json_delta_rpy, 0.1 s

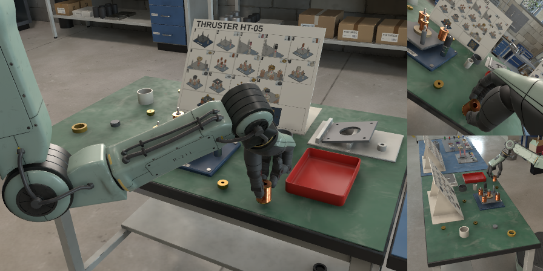R 494 -149 52, 1 0 -100, 97 26 1, 25, tips 19 34 148, 31 78 149, 8 79 149, -13 49 71. Base. Camera -88 -589 565, 61 64 -47, 71 -71 -5

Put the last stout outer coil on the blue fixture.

{"arm": {"position": {"x": 1.0, "y": 19.7, "z": 12.6}, "grip": 0.09, "thumb": {"thumb_x": 0.8, "thumb_y": 1.8, "thumb_z": -0.4}}}
